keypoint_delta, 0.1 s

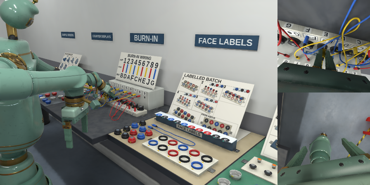R -221 371 731, -1 100 0, -20 0 -98, 110. L -181 456 1499, 53 71 47, -66 0 75, 11. Base. Camera 528, 0 28 96, 100 1 0

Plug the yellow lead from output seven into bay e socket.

R500500500 L499512495508499491494499507 B500500500
